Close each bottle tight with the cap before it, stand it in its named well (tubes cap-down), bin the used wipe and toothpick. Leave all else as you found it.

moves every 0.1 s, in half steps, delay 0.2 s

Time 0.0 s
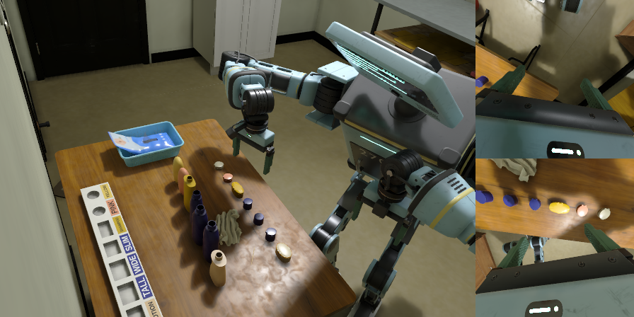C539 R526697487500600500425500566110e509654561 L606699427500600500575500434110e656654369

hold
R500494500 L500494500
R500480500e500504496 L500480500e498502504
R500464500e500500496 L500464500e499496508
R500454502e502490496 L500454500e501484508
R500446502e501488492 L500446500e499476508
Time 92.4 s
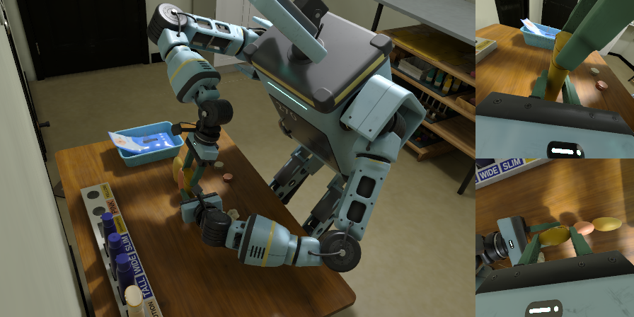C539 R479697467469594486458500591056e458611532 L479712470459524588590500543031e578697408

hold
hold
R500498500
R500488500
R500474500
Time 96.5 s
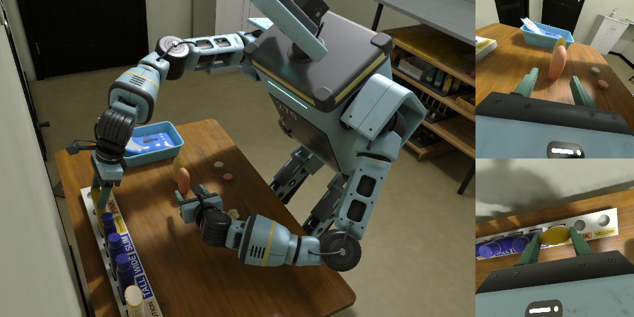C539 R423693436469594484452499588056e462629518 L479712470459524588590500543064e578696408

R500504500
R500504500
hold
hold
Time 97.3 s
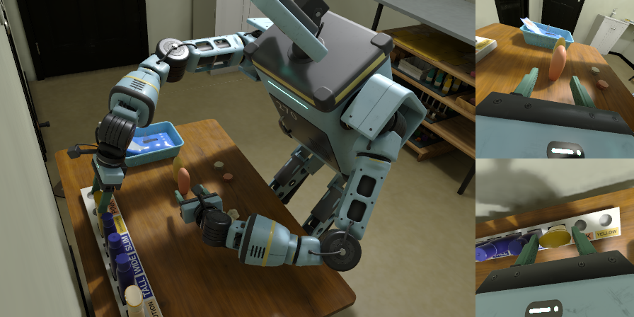C539 R423696436469594484453499588069e462631517 L479712470459524588590500543064e578697408

R509488505502496500500 L506496503
R522466516506486499500 L517492508
R541452534510472499500 L538488521498500500500
R564452556518454498500e474442561 L561480534494502505500e523502492
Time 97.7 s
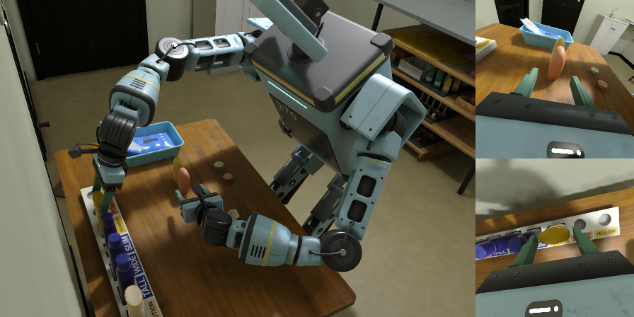C539 R425693438470594485449498586069e461628520 L481711470459524588590500543064e579697408

R577466571522438496491e476448567 L573478545481506512500e545488468
R584482579526428494500e476464567 L575480551464510523500e532472459
R584496580526424494500e480478562 L563490550445522535491e501464464
R584500580523422492500e482484560 L540502544432534545500e466460477
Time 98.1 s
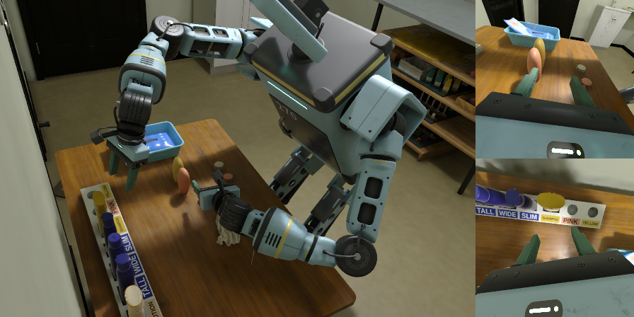C539 R438686450477596487423489562060e457619530 L493708478459531586591510539064e586696404

R584504582521422490500e483494556 L523510536424544545500
R584508580519422488500e485496556 L515512531422552544500
R582520579517424488500e486506547 L513514527425558539500
R577538575513426489500e487518537 L513514527427564535500
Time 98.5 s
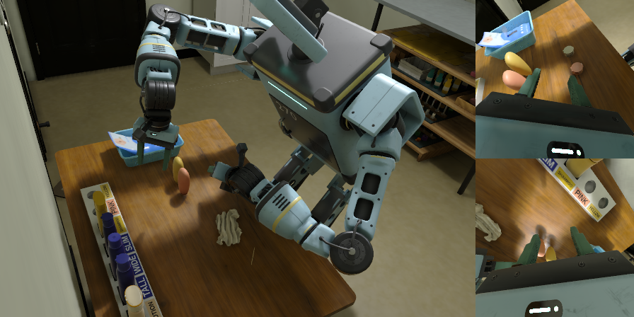C539 R459686469489599494401489501060e452615546 L502708488468564570584554490055e576685398

R564550562511438489500e488524527 L513512527430570529500
R544550544507458489500 L513510527434574520500
R526536524503476494500 L514510525437578514500
R511522511 L514508525440582508500
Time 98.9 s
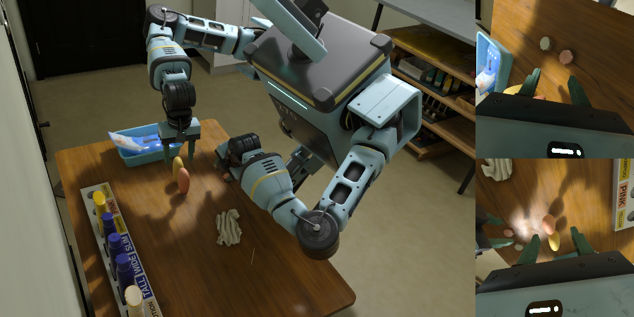C539 R472694481498600499409497459060e450618552 L505711493478585547554551433055e560677401

R504508502 L514506523446582499500
R500504500500500500500 L514504523451578495500
L512504519461564492500e438450568
L507502511475542492500
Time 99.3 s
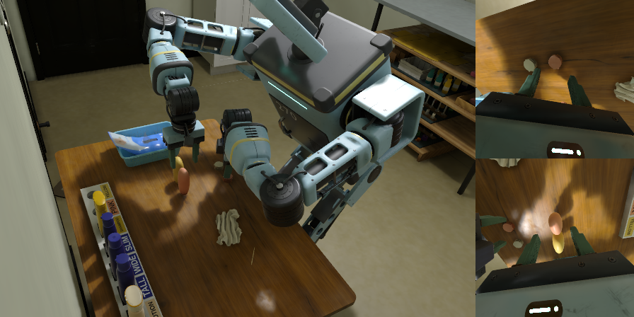C539 R475698483500600500412500453060e449622553 L508713499495599512491511401055e534660419

L505500506487524495500
hold
hold
hold
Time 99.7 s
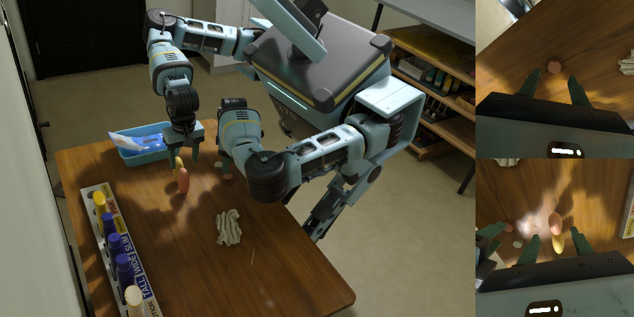C539 R474698484500600500412500453060e449622553 L509713500500600500470500404055e529656425

R500508498500488500500 L500508500
R499518494500478500500 L502518500
R499536494500484500500 L502534500
R500550498e497522488 L500546500
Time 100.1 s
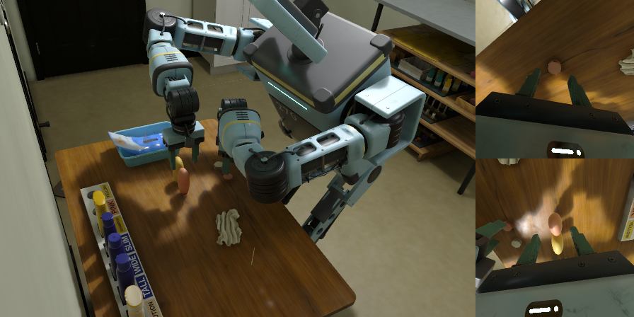C539 R474700483500600500416500446060e449623552 L509715500500600500471500404055e529657426

R498558500e499524490 L500548500
R498558500 L500540500500500500460
R500554500 L500526500500500498460
R500546500500500500469 L498512502500500500460
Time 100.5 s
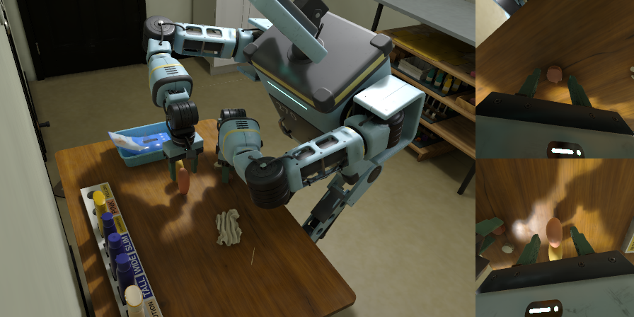C539 R474710483500600500417500444060e449627550 L510723500500600500471500404055e530661426

R500530500 L500504502500500500464
R500514500
hold
hold
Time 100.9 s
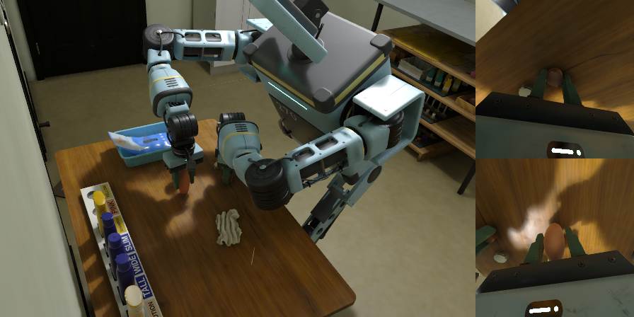C539 R474719483500600500417500444035e448633548 L509726500500600500471500404030e531662427

hold
L500496500
R500500500 L502480500
R500494500 L500462500
R500478500 L500444498502496502500
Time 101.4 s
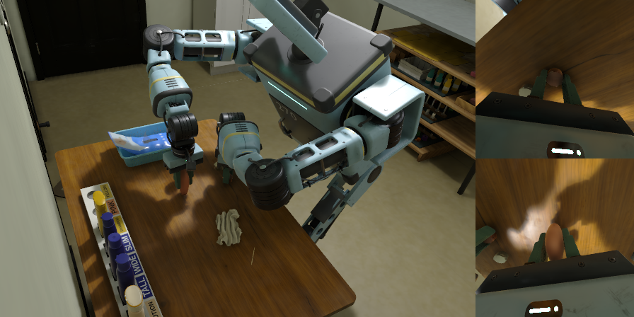C539 R474719483500600500417500444030e448633548 L509725500500600500471500404030e531662427

R500458500 L498432496504490504500
R500438500498498498500e501462514 L493432491513474507500e511474467
R502422500496496496500e500456524 L488438483523456512500e527486447
R504412500487488491500e498464546 L484440477537436513500e549508427
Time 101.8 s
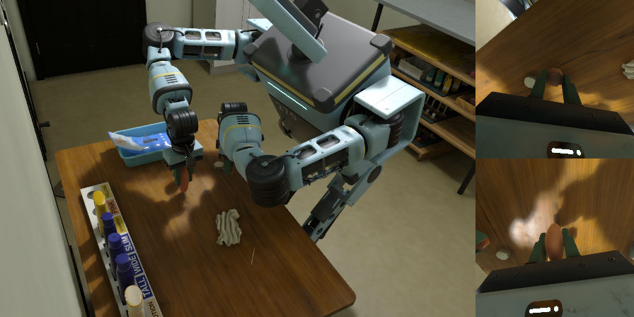C539 R474714483500600500417500444030e448631549 L509714500499600502474502403030e530658424

R506414499476480484500e496478569 L479440472549422511500e567526421
R504420500464470481500e494496591 L477436468557416507500
R506432501456464478500e497514599 L477434468562418502500
R508442501450464479500 L477432468566422496500
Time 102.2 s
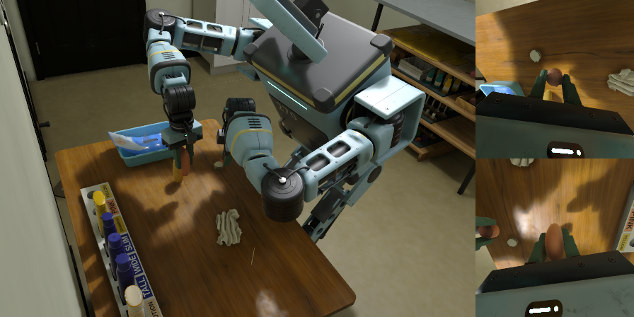C539 R475696482507599490422499437030e448623559 L506701495485596524517526405030e540658410

R508446499448466483500 L477432468569428489500
R508448501444466485500 L477432466575432483500
R508446501443466487500 L479430466578436479500
R506446501441470490500 L479428466584444474500
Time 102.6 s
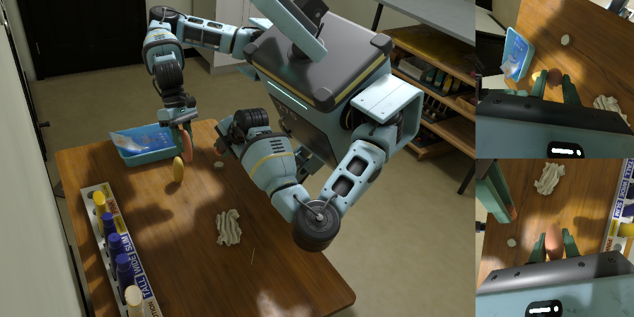C539 R477681482529585457442480421030e449631584 L500684487463575555567562460030e562670396

R506444501439472492500 L479428466586450470500
R506444503437476494500e521540556 L479428464589458466500e556538499
R507442505435478496500e523538548 L481426464591466463500e549536503
R505440506434482498500 L483426463591476461500
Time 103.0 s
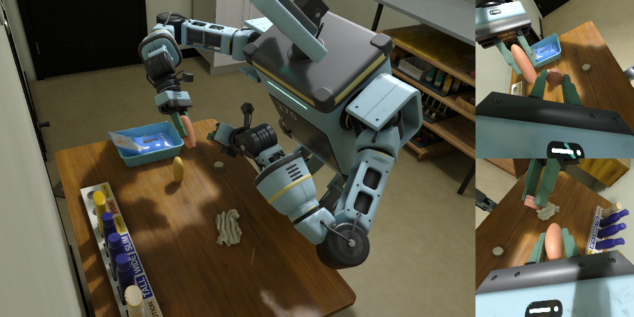C539 R479671483545562435456453424030e452639595 L496670481450549572582553521030e574678394

R505442506434486500500 L483432465585484462500
R505446506438490500500 L485448471567490470500
R503452506446494501500e517560508 L490462481548496479500
R501464506460496500500e515556505 L495480490527498489500
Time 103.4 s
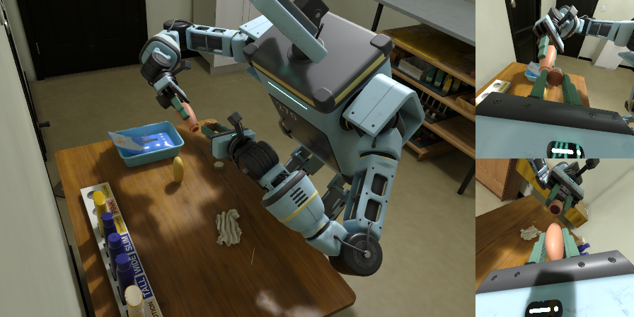C539 R480657484555522420464419454030e458650605 L492653472443510582582495557030e583687397

R500478504474498500500e510538501 L498492496
R502490502486500499500e506520499 L500498500502500500500
Re502506498 L500500500
R502500500
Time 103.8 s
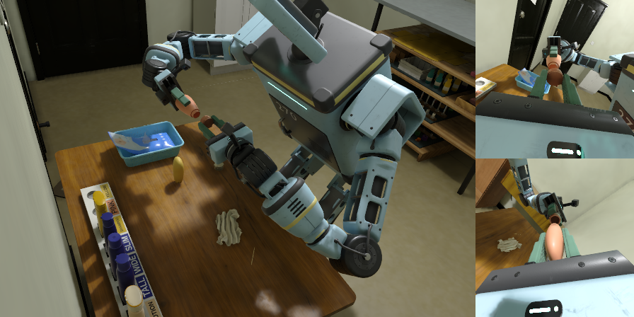C539 R480650485557501418466409475030e460659606 L491649470442500582580479557030e583688398

hold
R500500500
L496500504
L491498509
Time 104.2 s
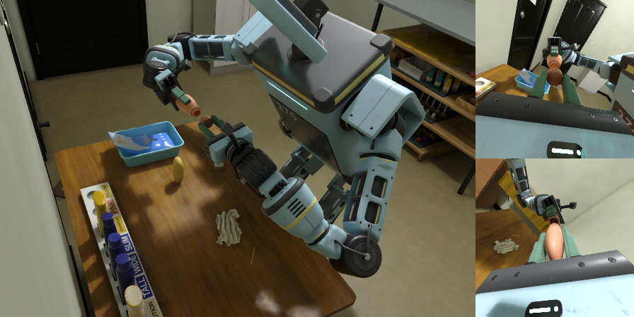C539 R480650485557500418465409476030e460659606 L491649470442500582580479556030e583689398

L486498517
L482500524
L480500526
L482500524
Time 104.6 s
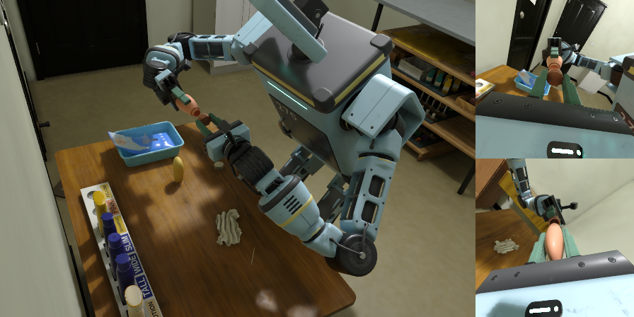C539 R480650485557500418465409476030e460659606 L489649473442500582580479556030e581688399

L484500522
R500500500502500498500 L488500517
R500500500509500489500e502506500 L493500511491500511500
R500500500520500474500 L496500504481500528500
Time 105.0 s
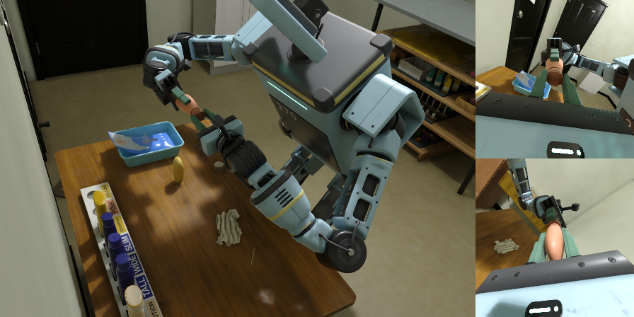C539 R480650485557500418465410476030e460659606 L485649478442500582580479556030e575688401

R502500500536500450500e502508500 L498500504465500552500
R502500498550498431500 L498500502450500571500
R502502498557498418500e498500496 L498500502441500582500
R502500498558498416500 L498500502440500584500
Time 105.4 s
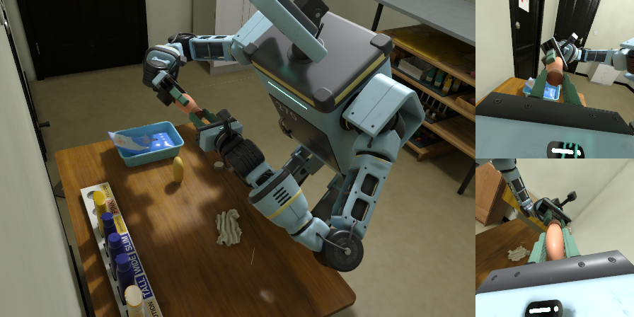C539 R480650485557500418443428460030e461659606 L484649478442500582581513557030e574689402

R502500498560498414500 L498498502438500588500
R504500498562498414500e494474505 L498498500438500590500
R504500498564500414500 L498498500438500590500
R504500500564498412500 L498498500436500590500
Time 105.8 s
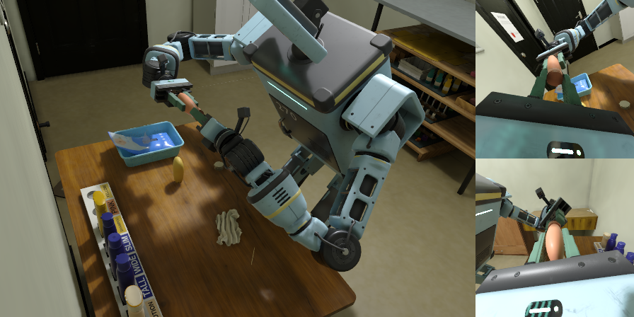C539 R480650485557500418418505443030e460656606 L484649479443501582545584531030e573691404

R504502500562498410500 L498498502436500590500
R502502500562498412490 L498498500436500590500
R502502500562498412490 L498498500438500590500
R504500500564498412490 L500498500438500590500
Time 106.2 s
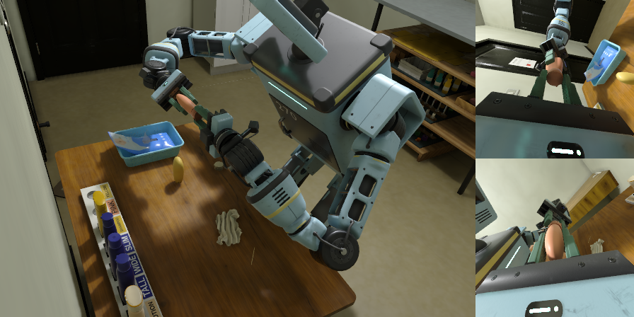C539 R480650485557500418441569458030e459654606 L484649479443501582489599491030e573692405

R504500500562496412490 L500498500438500590500
R504500502562496412490 L500498500438502590500
R502500502562496412490 L498498500438502590500e498502502
R502500500560498412490 L498498500438502590500
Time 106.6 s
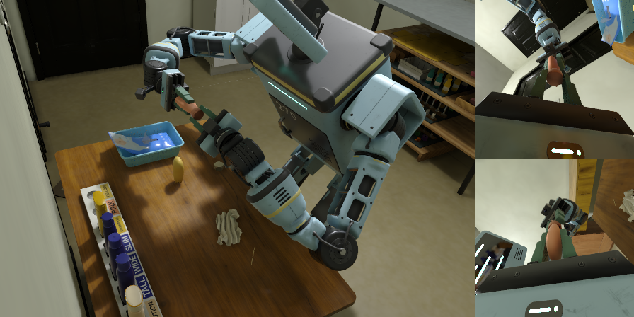C539 R480650485557500418499600500023e459654606 L484649479442501582434557452030e573693406

R502500500560498412490 L500498500438502590500
R502500500560496412500 L500498500438502588500
R502500502559496418500 L500498502436500590500
R502500502551496427500 L500500502438502588500
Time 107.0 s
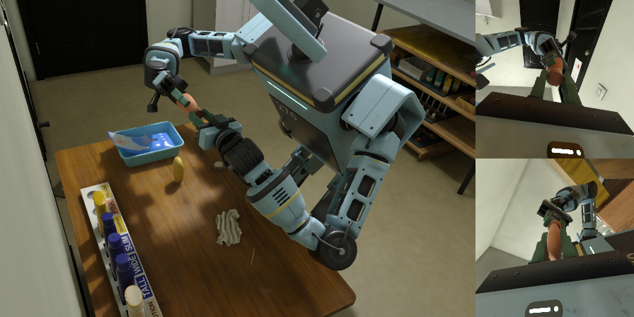C539 R480650485556500417559571539022e460654607 L484649479443501582420480444030e572693407

R502500502541496444500 L500500500443502580500
R500500500528498459500 L500500500448500571500
R500502500518498476500 L500498500461500556500
Re502510498 L502498502473502537500
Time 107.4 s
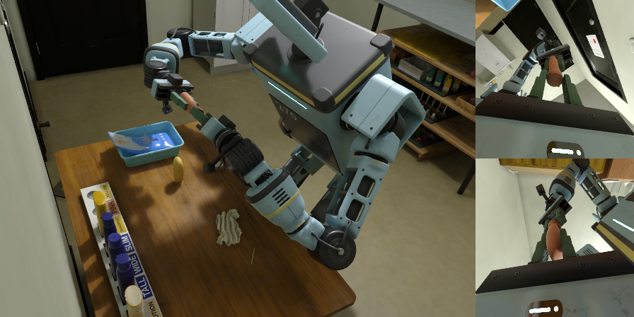C539 R480649485557499418581518556022e460655606 L484649479442501582456416469032e572694408

L502498502486502519500
hold
hold
hold
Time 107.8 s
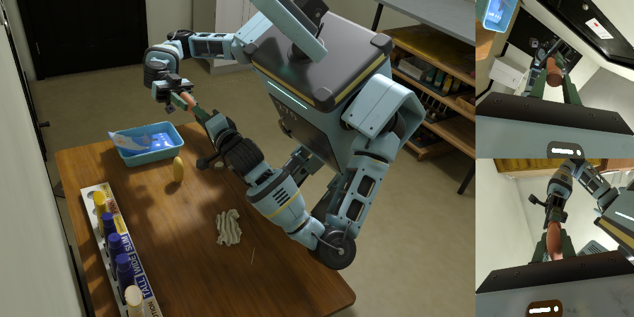C539 R481649485558499418581514557022e460656606 L484649479442500582470407480031e572694408

R498502498504502498523
hold
R498502500
hold
R500500500504500504500
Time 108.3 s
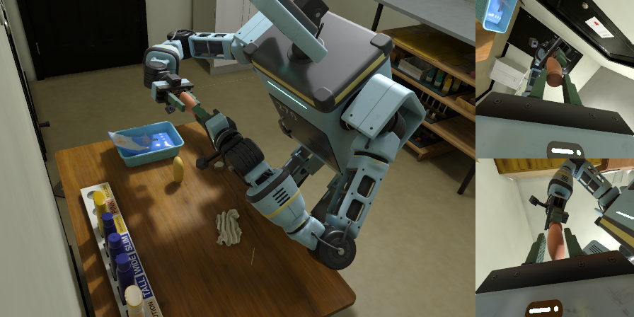C539 R480650485557499418581512557044e460656606 L484649479443500582471406480031e572694408

R500502500511502509500
R500504502522502516500e496480504
R498506504537504527500
R496508504547508534500e485446489
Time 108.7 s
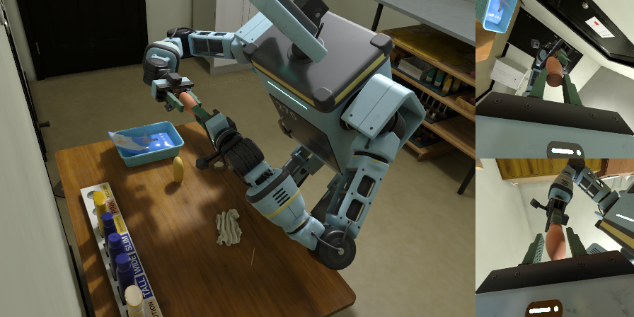C539 R480650485556509418581513557045e459653606 L484649479443500582471406480031e572694408

R495506507550510538500
R493506509547510534500
R491504507534508525500
R494502505522504516476
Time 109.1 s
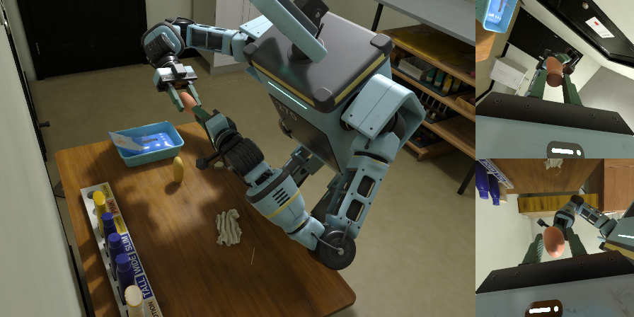C539 R480651486546545424581514557045e457644604 L484649479443500582471406480031e572694408

R498502502511502507500
hold
hold
L500498502500500500513
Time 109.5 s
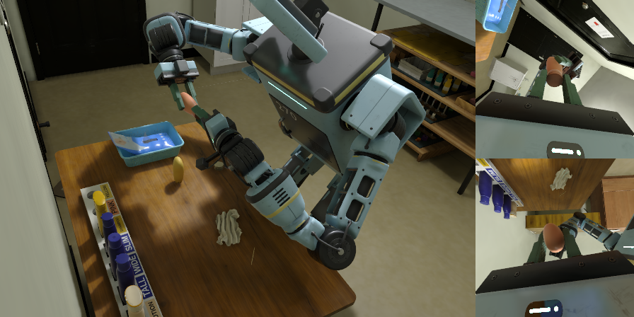C539 R479652487538560430581514556030e455639600 L484649479443500582471406480031e572694408

hold
hold
hold
L502500496
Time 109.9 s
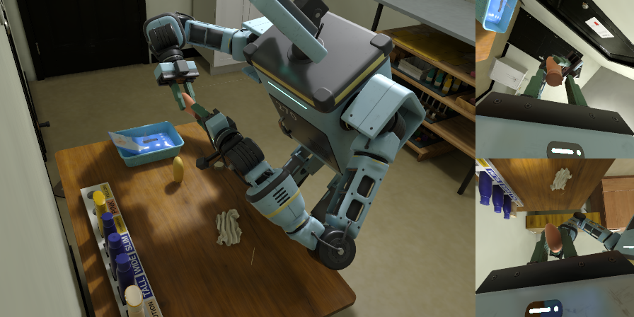C539 R479652487539560430581514556024e455639600 L484649479442501582471406480044e572694408

L507500489
R498500498500500502500 L518500476502500498500
R496504496499498506500 L528500459509500487500
R485512489498494518500 L534500451521500470500
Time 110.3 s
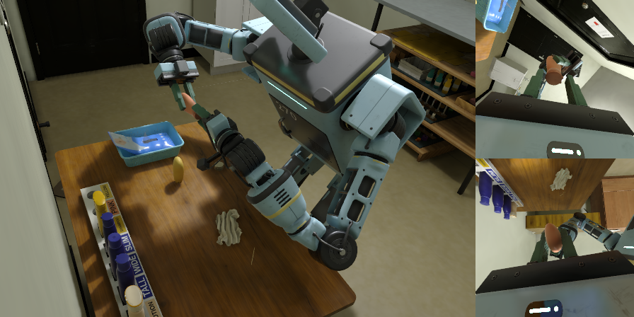C539 R478652487538560430581514556024e454639600 L486649477443500582471407480044e574694407

R466528479497490536500 L532500455537500448500e546488472
R447542469499486556500 L523500468550500431500e538484472
R428554459503478574500 L510500483559498420500
R417564454508472586500e480490436 L504500496562498414500
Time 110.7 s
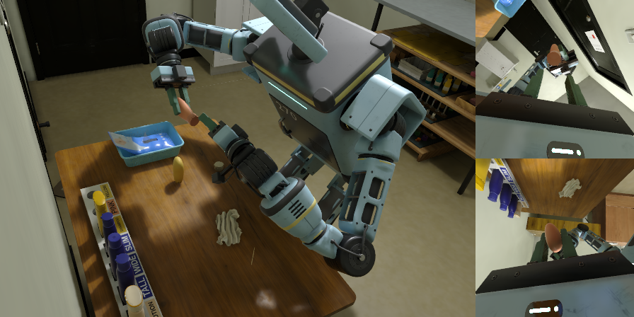C539 R473656484530566431573530561024e453639598 L492649468442501582446424463044e582693402

R413566452514468587500 L500502500562500412500
R413562454520466584500 L500500500562500412500
R411564454528464584500 L500500500564498412500e508474477
R411564454534464581500 L500498500564498412500
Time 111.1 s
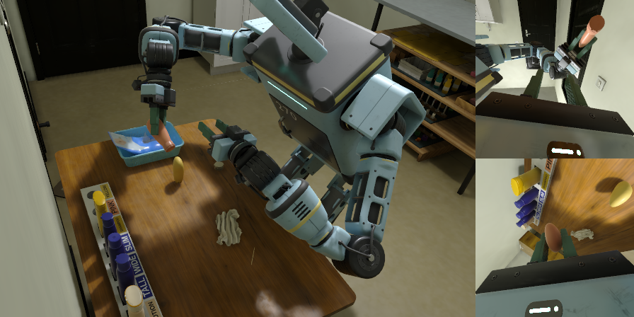C539 R456669474499580440529558576024e449638585 L493649467442501582419492442044e585689398

R413562454541462576500e495484406 L500500498562500414500
R415562456547464570500 L500500500562500414500
R417560456546468558500 L500502500562498414500
R422562459538474545500 L500500500562498412500e506468477
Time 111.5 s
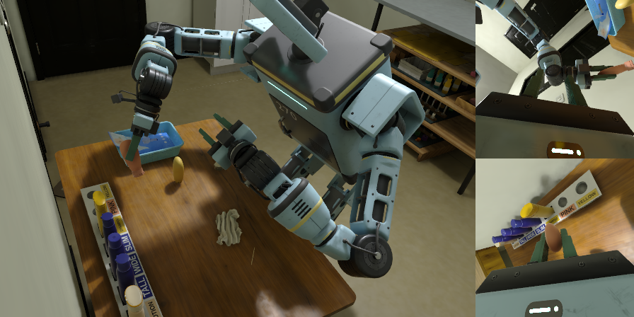C539 R434684463461583460470530591024e447635561 L493649467442501582446574460044e587682393

R428558465527484530500 L500500500562500412500
R439554470516492517500 L500498500564500412500
R451546474e509520463 L500498500562498414500e506464479
R462540481e508516473 L502500500562498412500
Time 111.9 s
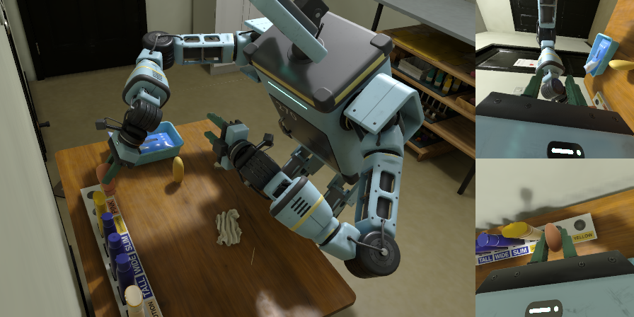C539 R419697455446579472454501589024e449639546 L493649467442502582507600503044e588676389

R473528487 L502500502562500412500
R483516492 L500500502564500412500
R494508497 L500500500564498412500
L500500500560498414500e502462484
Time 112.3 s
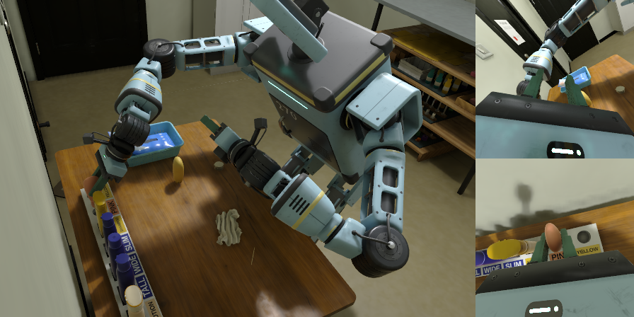C539 R413703452445579472454500589024e450642542 L493649467443502582558572539044e589670386

L502500500557500420500
L500498500552500429500
L500498500537500448500
L500500500521500470500
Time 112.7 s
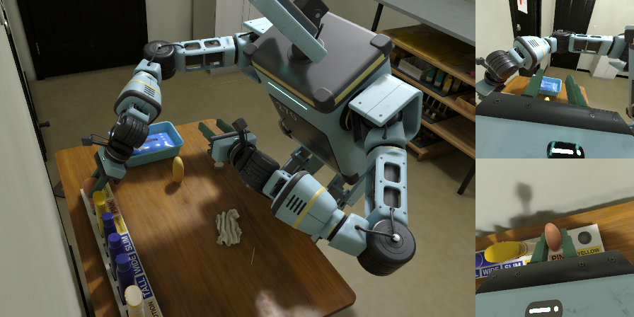C539 R413703452445579472454500589024e450643542 L493649467443501582582503557044e589663383

hold
L500500500502500498500
hold
hold
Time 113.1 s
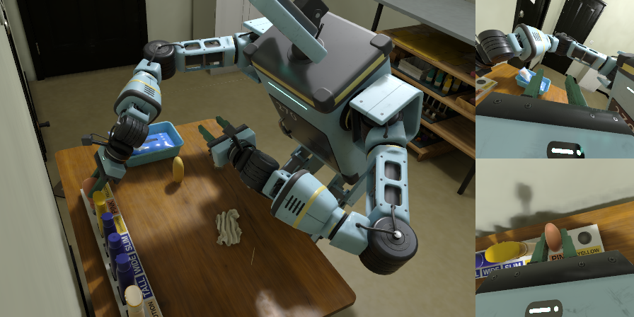C539 R412703452445579472454500589024e450643542 L493649467443501582580479556044e589660382

R502504500500496502500
R504508500500494502500
R508514499498494502500
R508518499498494504500
R506522499
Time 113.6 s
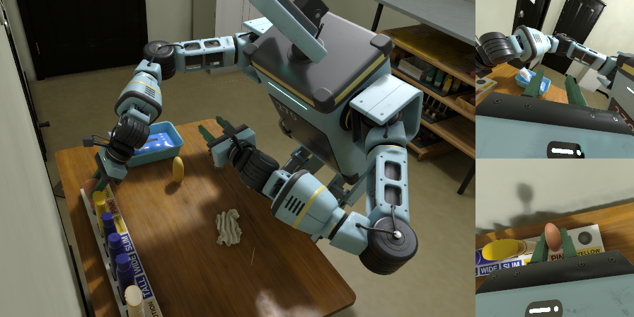C539 R413705452446578470451500587024e450644543 L493649467443501582580479556044e589660382

R502522500500498500500
R500522500
R500520500
R500516500
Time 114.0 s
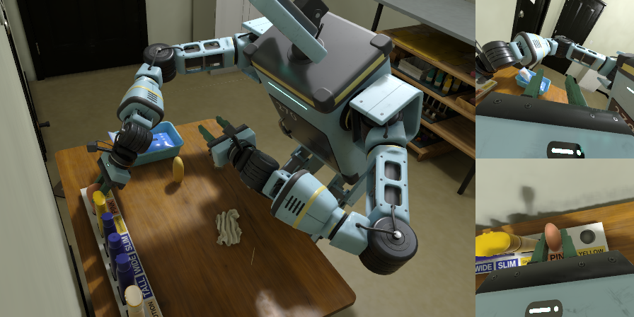C539 R414709452445578468449500586024e450646543 L493649467443501582580479556044e589660382

R500512500
hold
hold
hold
